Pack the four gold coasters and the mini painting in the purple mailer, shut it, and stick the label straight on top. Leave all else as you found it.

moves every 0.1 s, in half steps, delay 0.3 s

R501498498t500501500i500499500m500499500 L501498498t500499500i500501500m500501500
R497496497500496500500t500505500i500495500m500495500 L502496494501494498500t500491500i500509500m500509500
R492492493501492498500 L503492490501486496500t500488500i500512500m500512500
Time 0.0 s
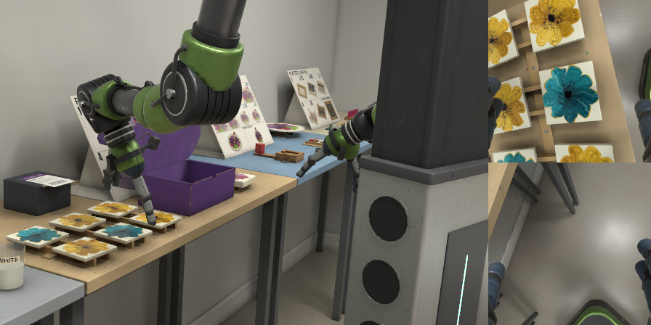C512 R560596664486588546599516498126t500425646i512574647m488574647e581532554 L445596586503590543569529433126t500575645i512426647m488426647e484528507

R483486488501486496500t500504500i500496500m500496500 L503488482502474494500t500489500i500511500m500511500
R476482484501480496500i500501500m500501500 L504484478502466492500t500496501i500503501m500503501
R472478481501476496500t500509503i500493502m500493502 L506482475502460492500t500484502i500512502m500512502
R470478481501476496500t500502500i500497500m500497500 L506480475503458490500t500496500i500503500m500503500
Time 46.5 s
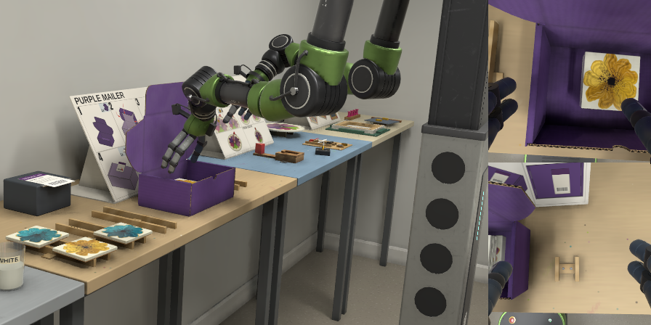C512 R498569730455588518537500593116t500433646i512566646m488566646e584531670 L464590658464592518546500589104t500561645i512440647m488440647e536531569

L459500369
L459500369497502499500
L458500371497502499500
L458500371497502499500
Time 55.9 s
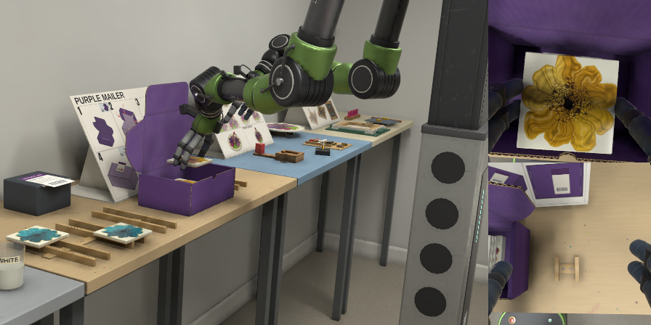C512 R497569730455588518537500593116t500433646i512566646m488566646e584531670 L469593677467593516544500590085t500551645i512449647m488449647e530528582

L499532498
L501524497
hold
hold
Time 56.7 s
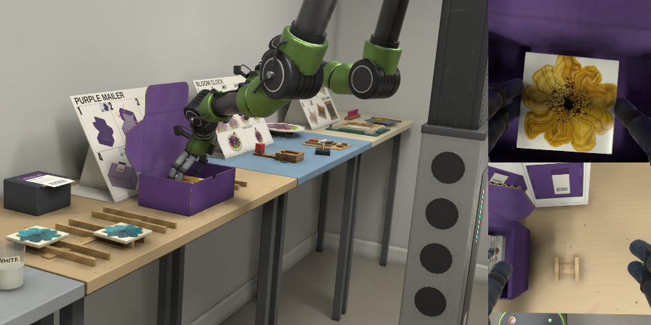C512 R497569730455588518537500593116t500433646i512566646m488566646e584531670 L466607678466593517544500590085t500551645i512449647m488449647e525525587

Lt500492500i500506500m500506500
Lt500501500i500500501m500500501
Lt500502500i500498500m500498500
Lt500503500i500497500m500497500
Lt500503500i500497500m500497500
Lt500508500i500493500m500493500
Lt500508500i500494500m500494500
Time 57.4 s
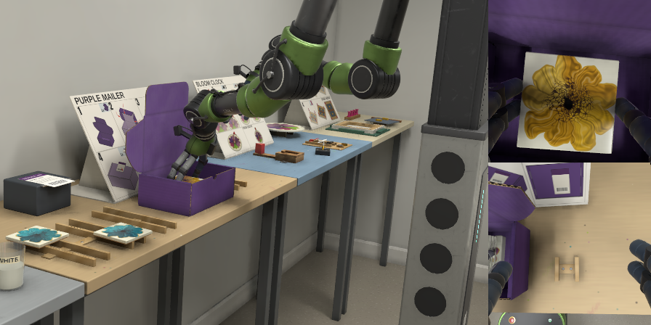C512 R497569730455588518537500593116t500433646i512566646m488566646e584531670 L466607678466593517544500590088t500552645i512447647m488447647e525525587

Lt500506500
hold
hold
L501494497
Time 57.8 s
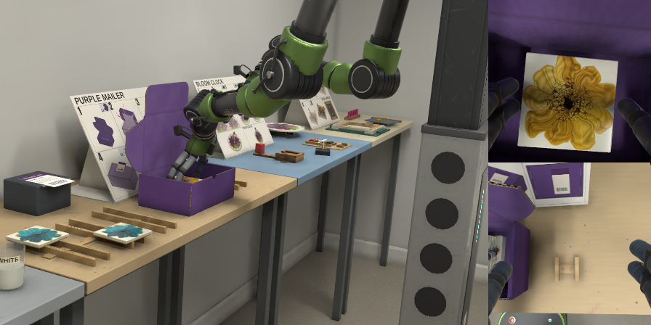C512 R497569730455588518537500593116t500433646i512566646m488566646e584531670 L466606678466593517544500590100t500559645i512441647m488441647e525525587

L501488497
L501474497
L501460497
L501458497
L501472497
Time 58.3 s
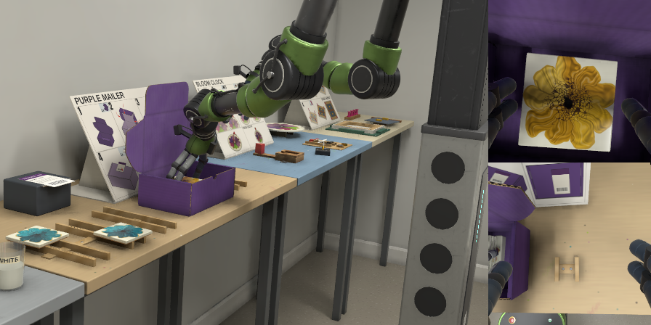C512 R497569730455588518537500593116t500433646i512566646m488566646e584531670 L466606678466593517544500590104t500561645i512440647m488440647e525525587

hold
L501496497
hold
hold
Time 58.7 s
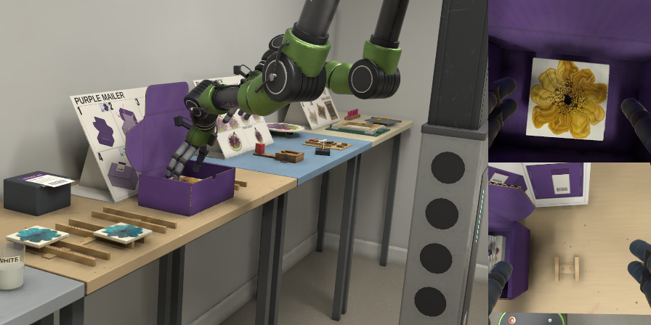C512 R497569730455588518537500593116t500433646i512566646m488566646e584531670 L466600678466593517544500590104t500561645i512440647m488440647e527526585

hold
R496496496503496501500t500504500i500495500m500495500 L510478493t500495500i500504500m500504500
R493494495504492503500t500512500i500487500m500487500 L516456487t500488500i500512500m500511500
R486490494504488504500i500487500 L514436470501502502500t500488500m500512500
R482488491504486504500t500511499i500487500m500488500 L503426453502504504500t500488500i500512500m500512500
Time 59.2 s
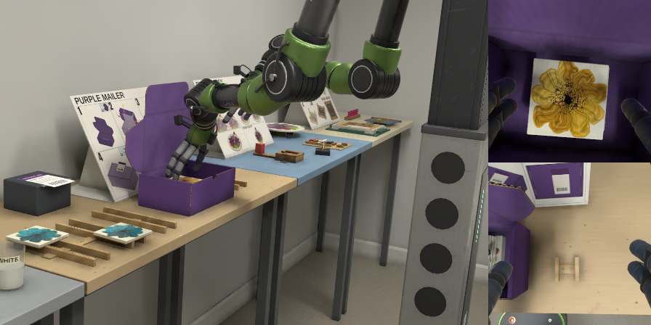C512 R497569730455588518537500593116t500433646i512566646m488566646e584531670 L466600678466593517544500590104t500561645i512440647m488440647e527526585

R479488490504484504500t500511499i500487500m500488500 L486430433502506504500t500488500i500512500m500512500
R478488491505484506500t500512500i500487500m500487500 L469438421503506505500t500488500i500512500m500512500
R479488493505484506500t500513500i500487500m500488500 L459444413501508506500t500488500i500512500m500512500
R479488493505482506500t500513500i500488500m500488500 L456448412501508506500t500488500i500512500m500512500
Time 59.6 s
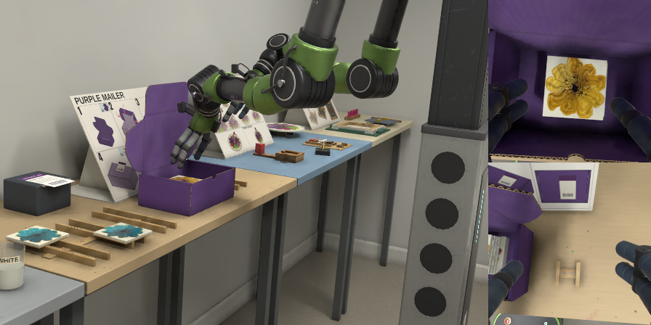C512 R495568729452586517531498595088t500446645i512551646m488552646e583531671 L468589673465592518546500589078t500548645i512453647m488453647e531528580

R480488492506482504500t500512500i500488500m500488500 L454448413501508506500t500488500i500512500m500512500
R480488492506484504500t500512500i500488500m500488500 L455448415501510506500t500499500i500501500m500501500
R480488492504484504500t500512500i500490500m500489500 L450446422503516510500t500494499i500505499m500505499
R479488493505484506500t500504500i500498500m500497500 L446448429504522512500t500499500i500502500m500502500
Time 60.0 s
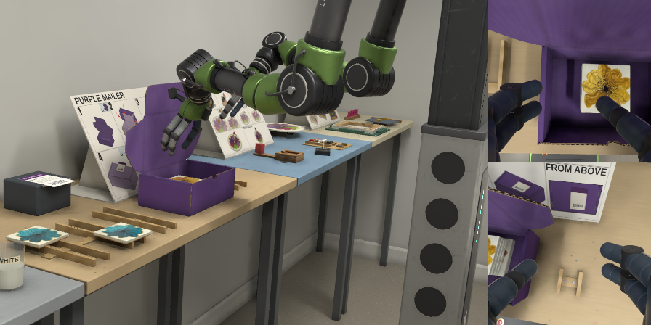C512 R491566728448584514521496598059t500461645i512536646m488538646e581530673 L461579659463591521550500587049t500533646i512467647m488467647e534530571

R479488493505482506500t500502500i500498500m500498500 L443454444504530516500t500493499i500506499m500506499
R479488493505482506500t500503500i500498500m500498500 L443458457505534520500t500498500i500503500m500503500
R479488493504482504500t500508498i500494499m500494499 L445462472505538520500t500497500
R480490492504484504500t500502500i500499500m500499500 L449466479505538520500t500493498i500506499m500506499
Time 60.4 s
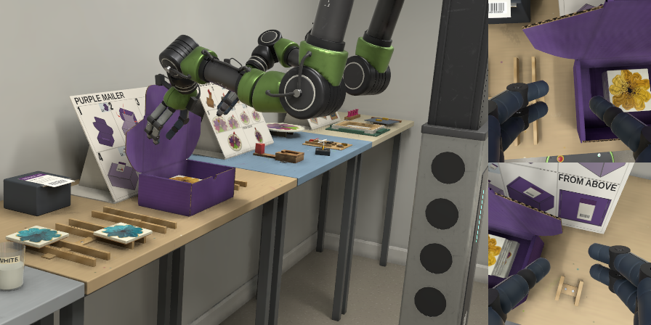C512 R487564727444582512511494599038t500472645i512527646m488527647e579529675 L452570646461588526558502581039t500528645i512472646m488472646e535531567

R481490494504486504500t500506498i500495499m500495499 L454470485505536518500t500499500i500501500m500501500
R487492496504488504500t500498501i500501501m500500501 L464478487505530513500t500494499i500505499m500505499
L478484491503518510500t500504502i500499501m500499501
R498496496 Lt500503501
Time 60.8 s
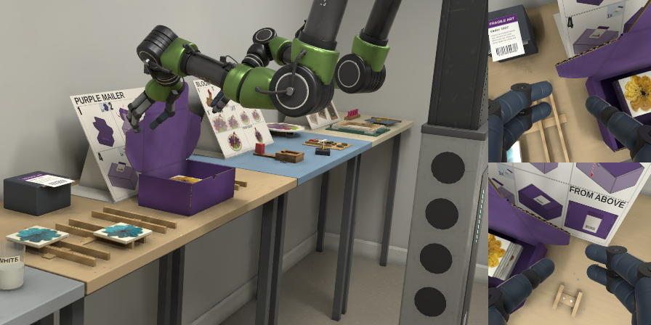C512 R483562726441580509502491600030t500477644i512524646m488524646e576528677 L444565641458583537573506568032t500524645i512475646m488475646e530530568

Rm500501500
hold
hold
hold
